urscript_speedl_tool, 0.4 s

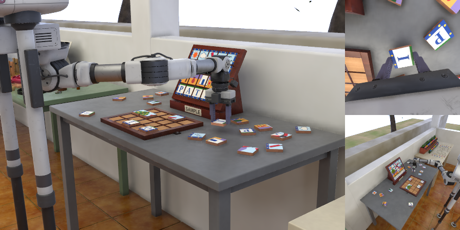R 178 464 1683, 1 100 0, 83 -1 -56, 55. Base. Camera 512, -1 25 97, 100 3 0

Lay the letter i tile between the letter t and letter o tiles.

speedl(in_tool([-0.084, -0.154, -0.043, 0.00, 0.00, -0.67]), a=5)
rq_move(138)
set_base([0.000, 0.000, 0.000])
